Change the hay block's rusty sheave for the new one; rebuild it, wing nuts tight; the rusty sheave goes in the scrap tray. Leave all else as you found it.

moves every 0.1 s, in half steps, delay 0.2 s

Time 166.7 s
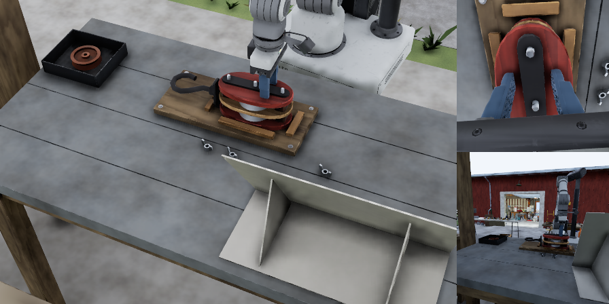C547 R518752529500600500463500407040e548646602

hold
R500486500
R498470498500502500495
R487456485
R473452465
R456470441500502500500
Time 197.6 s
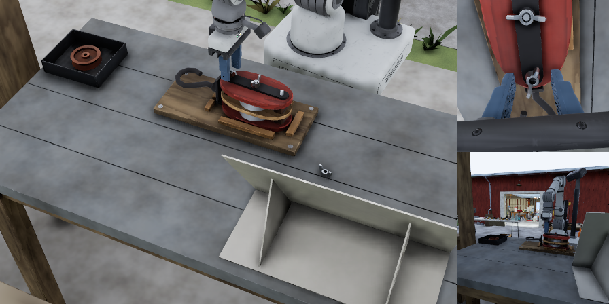C547 R498748539500600500452500412040e546645606

R505500460
R491500465
R492500482
hold
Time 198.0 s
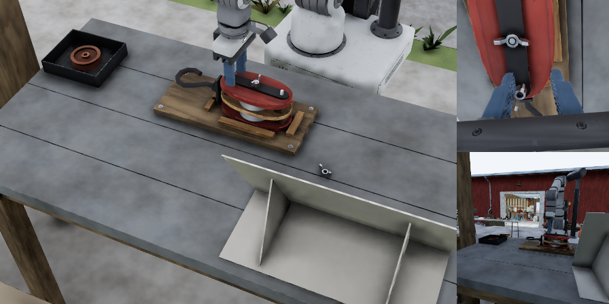C547 R499747531500600500452500412040e544646601

hold
R498500500
R497500497
R482500490
R468500487
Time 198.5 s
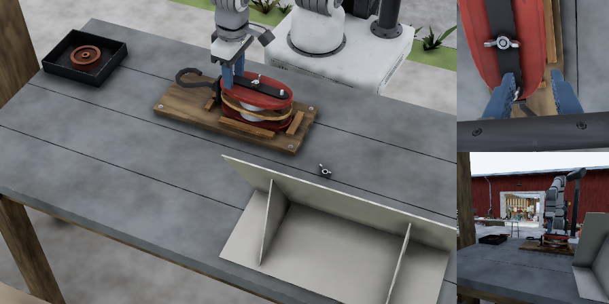C547 R499747530500600500452500412040e543646600

R463500500
R465500521
R464500531
R465500529
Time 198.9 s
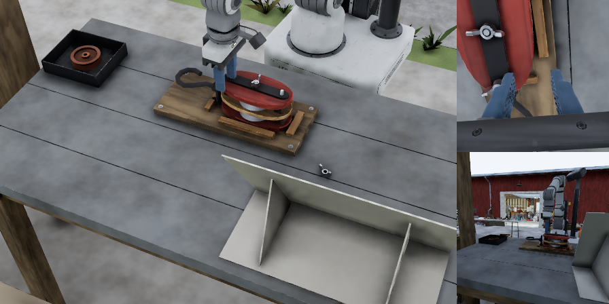C547 R493747529500600500452500412040e540647598

R483500529
R508500530
R528498531
R538500523
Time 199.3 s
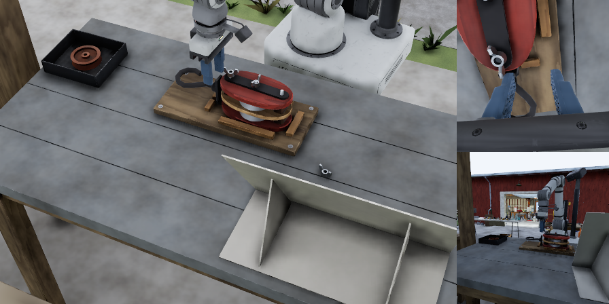C547 R488747536500600499452500412039e541646601

R538500502
R537500480
R537500471
R535500471
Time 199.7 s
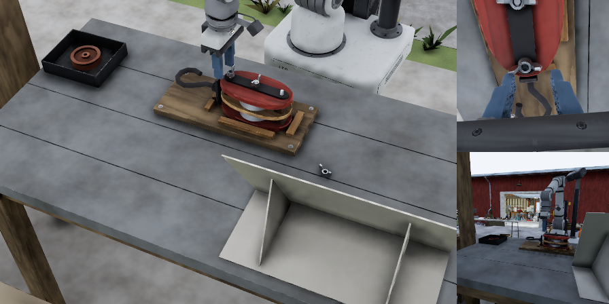C547 R495747538500600500452499412040e545646604

R515498470
R490500469
R472500471
R462500477
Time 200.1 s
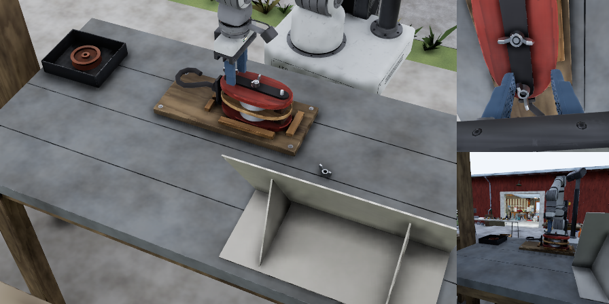C547 R500747532500600500452500412040e544646601

R462500498
R465502521
R464500531
R465500529
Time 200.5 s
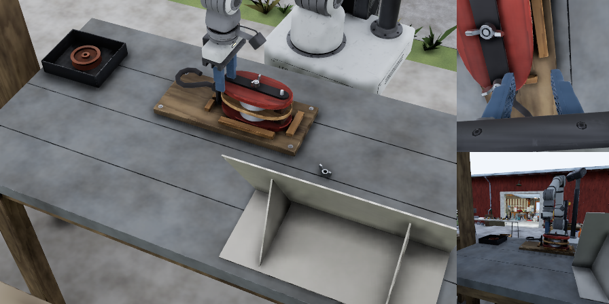C547 R492747529500600500452500412040e540647598

R485500530
R509500533
R528500531
R536500522
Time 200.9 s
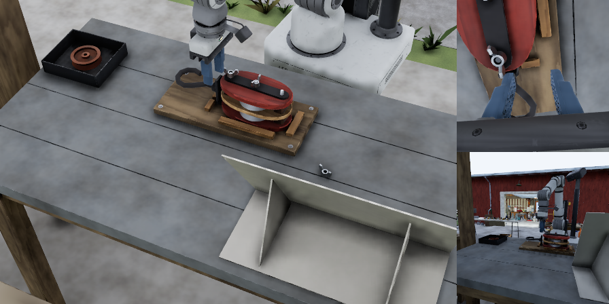C547 R488747536500600499452499412039e541646601

R537500500
R537500480
R537500471
R535500473
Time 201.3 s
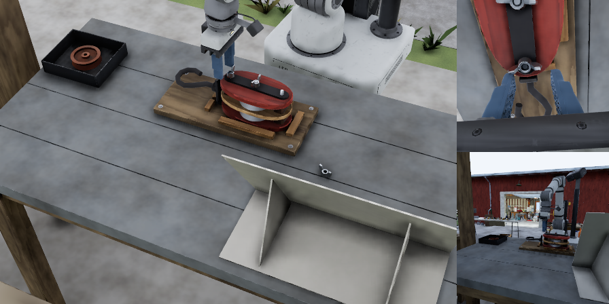C547 R495747538500600500452499412040e544646604

R515500470
R491500467
R472500469
R464500478
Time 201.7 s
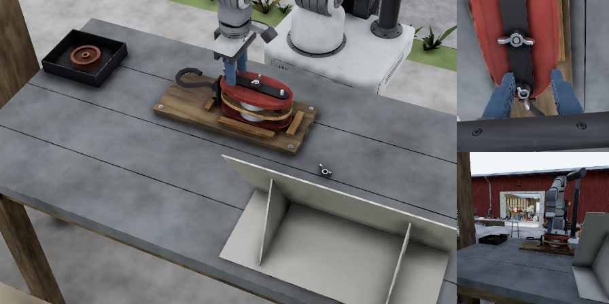C547 R500747532500600500452500412040e544646601

R463500500
R465500521
R463500531
R464500531
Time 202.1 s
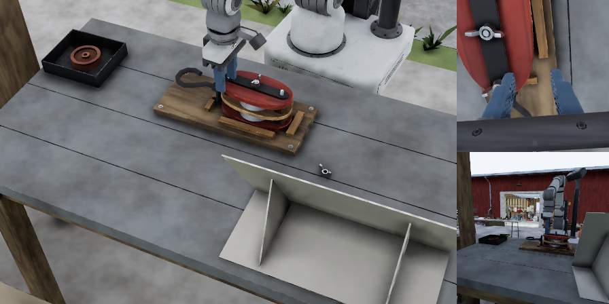C547 R493748529500600500452500412040e540647598

R483502529
R510500531
R528500531
R538500525
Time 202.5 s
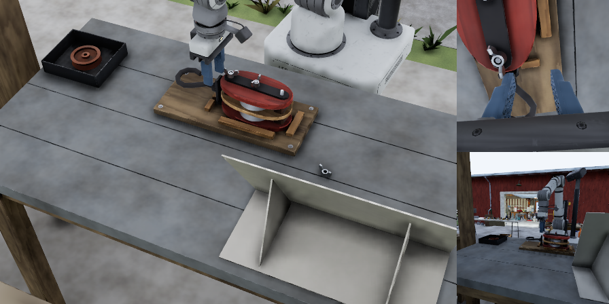C547 R488748536500600499452500412039e541646601

R538500502
R535500479
R535500471
R535500471
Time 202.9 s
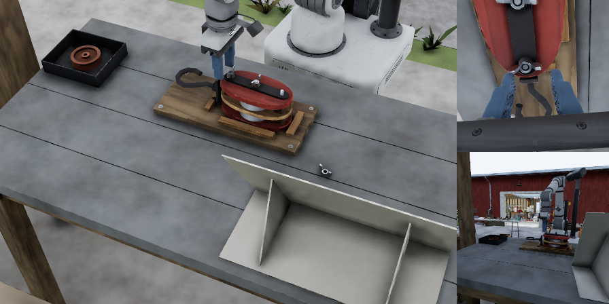C547 R495748538500600500452499412040e544646604

R517498471
R492500470
R472502471
R462500477
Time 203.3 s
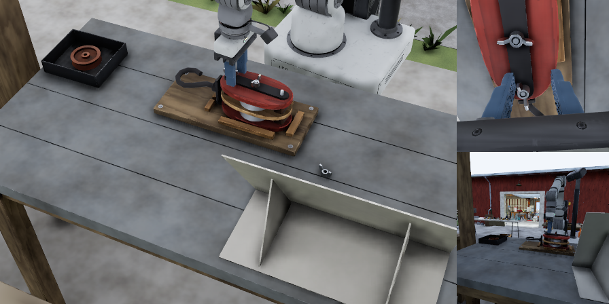C547 R500748532500600500452500412040e544646601

R461500500
R465500521
R464500531
R465500529
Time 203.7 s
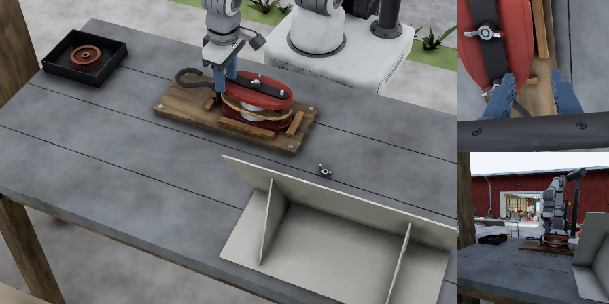C547 R493748530500600500452500412040e540647598

R483500529
R508500530
R528500531
R538500523
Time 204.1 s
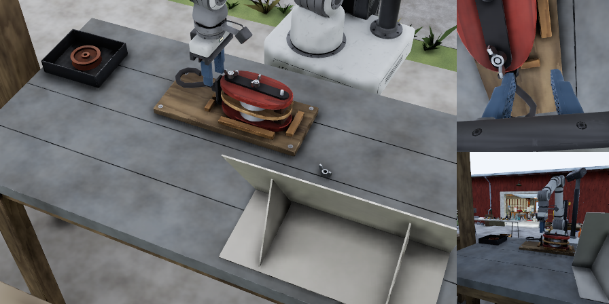C547 R488748536500600499452500412039e541646601

R538500502
R534500483
R520500482
hold
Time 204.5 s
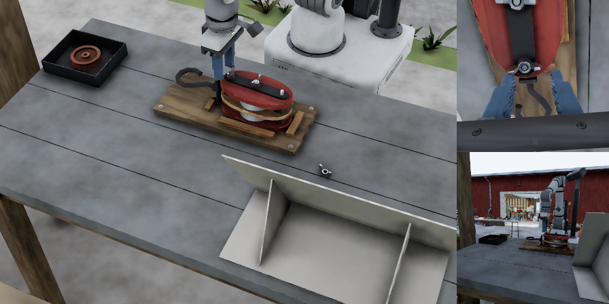C547 R495748538500600499452499412040e544646604

hold
R500500498
hold
hold
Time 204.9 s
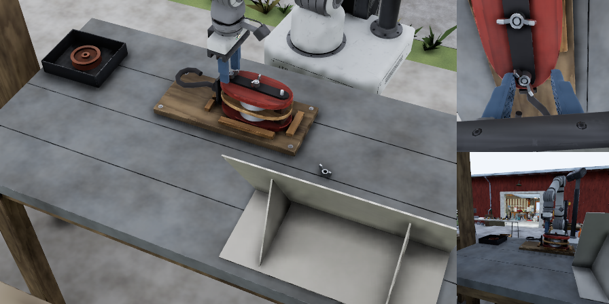C547 R496748537500600500452500412040e544646604

hold
R501504504
R502510511
R501512515
R501512515
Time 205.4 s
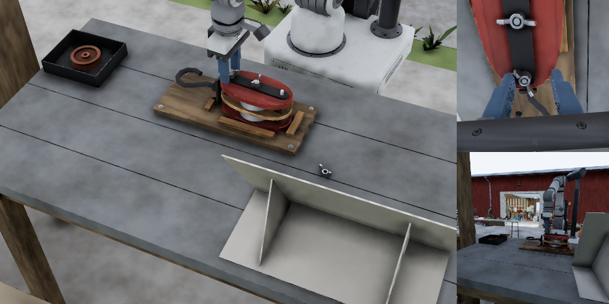C547 R497749537500600500452500412040e544646604

hold
hold
hold
R500500500500500500467
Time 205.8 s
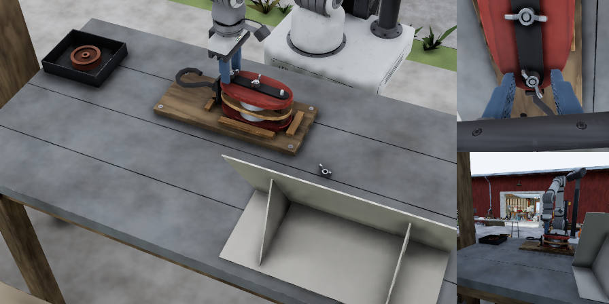C547 R497751539500600500452500412040e545646604

hold
hold
hold
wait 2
R500500500
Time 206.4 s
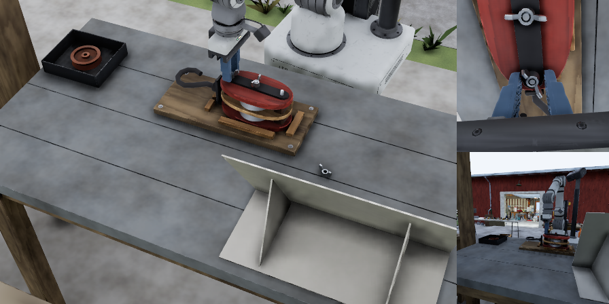C547 R497751539500600500452500412017e545646604

hold
R500500500500520500500
R500500500500554500500
R500500500500578500500
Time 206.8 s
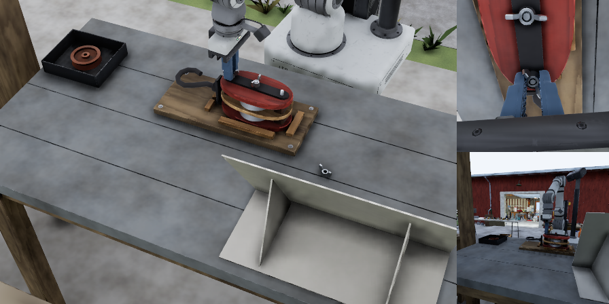C547 R497751539500600500451500413014e545646604

R500500500500586500500
R500500500500586500500
R500500500500586500500
R500500500500586500500
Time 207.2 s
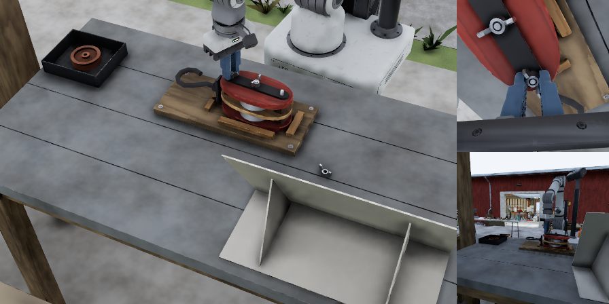C547 R497751539500600500411500453014e545646604

R500500500500588500500
R500500500500584500500
R500500500500574500500
R500500500500560502500
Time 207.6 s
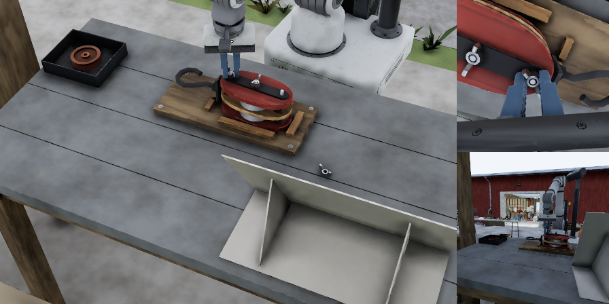C547 R497751539500600500401500515014e544646604

R500500500500548502500
R498500500500532500500
R497500497500518500500
hold
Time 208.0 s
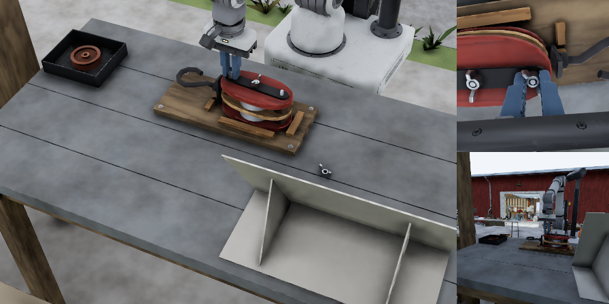C547 R497751540500600500414500550015e545646604

hold
R497500497500506502523
hold
hold
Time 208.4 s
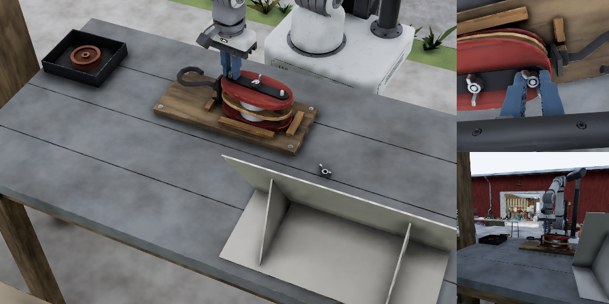C547 R497751540501600500415500553015e545646604

R500500500500502500500
hold
hold
hold
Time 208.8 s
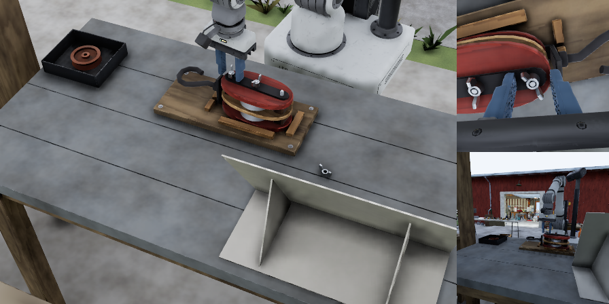C547 R497751539500600500416500555038e544646604

hold
R500486502
R502470498500498500497
R516460485500496500500
R531462470500488500500
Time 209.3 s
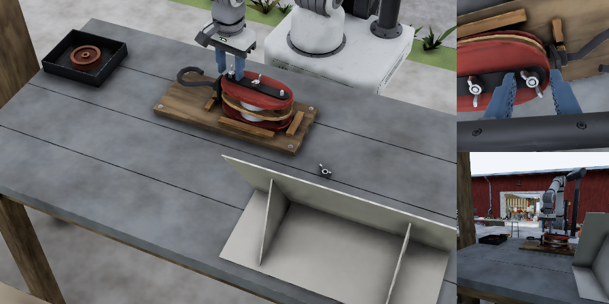C547 R497748539500600500416500554038e545645606

R544474457500468500500
R553488446500448500500
R563498436500444500500
R571502430500448498500
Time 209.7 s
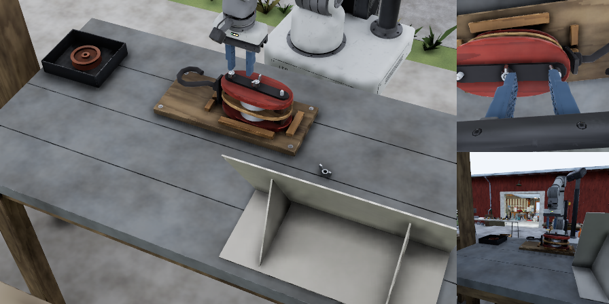C547 R506742531500600500406499534035e547645605

R574500426500450498500
R574500424498448500500
R576500425498448500500
R576500426500448498500
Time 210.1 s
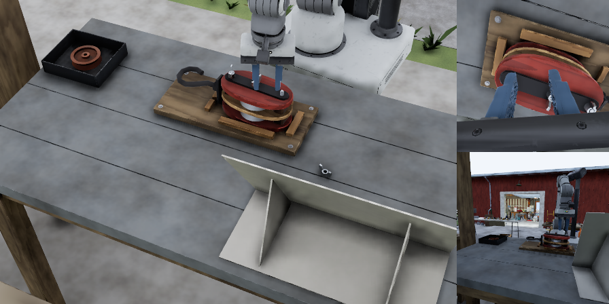C547 R521742515499600500400499496035e547647596

R574506426500444498500
R569514429498440500500
R561524438498438500500
R553536446500438498500
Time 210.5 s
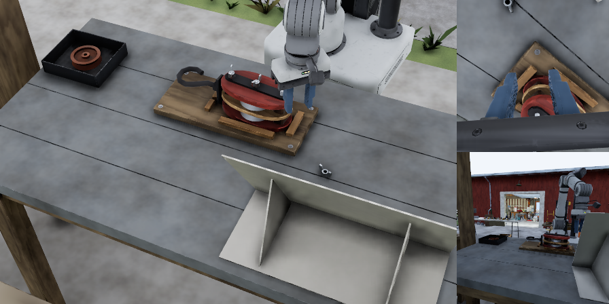C547 R537744499500600500411500455035e549650584

R545556455500444498500
R536572465498452500500
R524582477498456500500
R513582487500458500500
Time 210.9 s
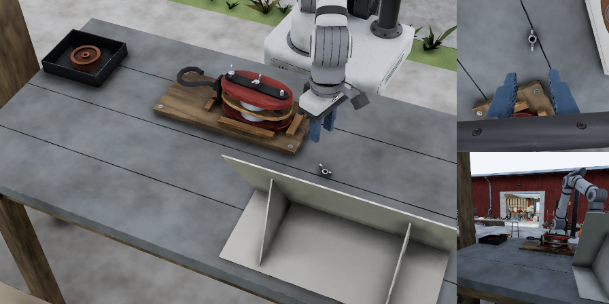C547 R547755489500600500437500422035e551655572

R505564495500468500500
R502540498498482500500
R500516502498492500500
hold
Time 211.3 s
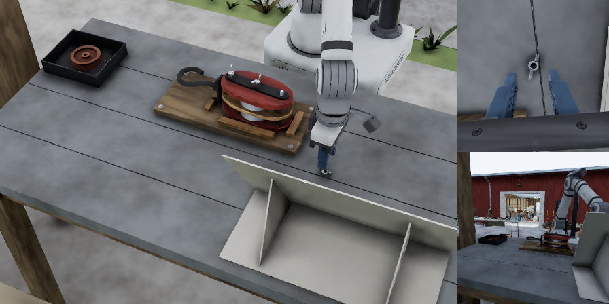C547 R549769487500600500457500410035e551659565

R498500500
hold
R500500500
hold
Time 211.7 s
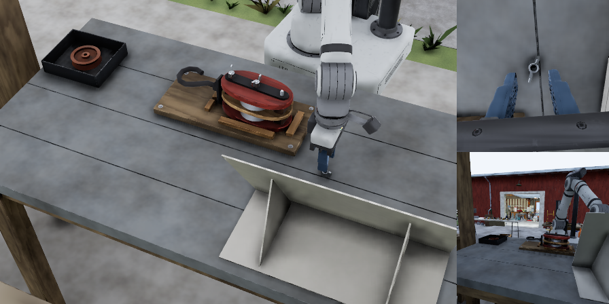C547 R549770487500600500458500409035e551659565

R500504500
R500512498
R500522498
R500532500
R500534500
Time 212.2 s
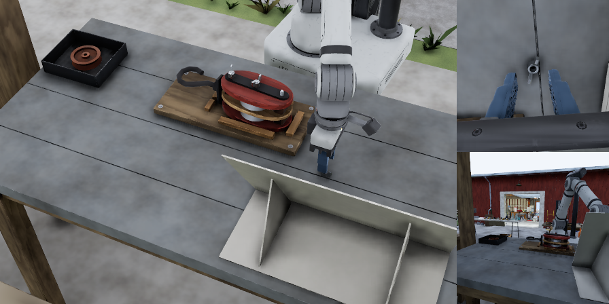C547 R549771487500600500458500409035e551660563

R500528500
R500518500
hold
hold
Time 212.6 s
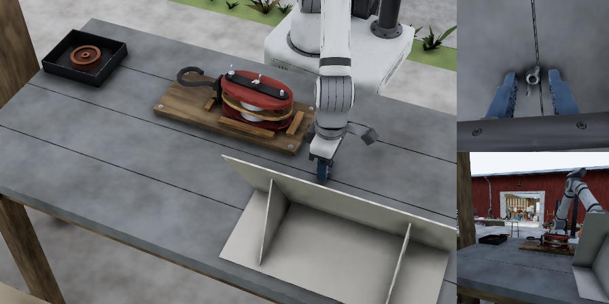C547 R549778487500600500458500409035e551662560

R500498500500500500472
hold
hold
hold
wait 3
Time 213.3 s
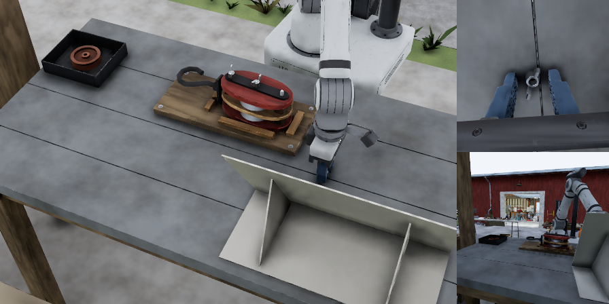C547 R549778487500600500458500409035e551662560

hold
hold
hold
hold
